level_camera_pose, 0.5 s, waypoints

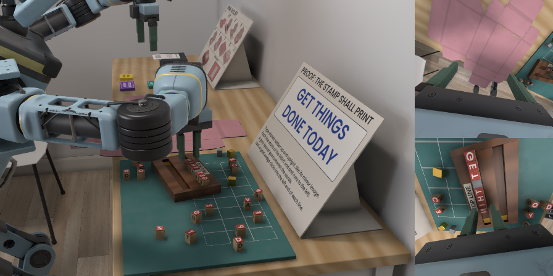R -44 551 1111, 1 100 1, -91 1 -40, 28. L -182 347 1466, 0 100 0, 42 0 -91, 110. Base. Camera 620, 0 41 91, 100 -1 0
R489638528501600501409501460028 L455587616500600500542500409110 B500500500

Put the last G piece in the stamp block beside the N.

R495638477501600501430501429028
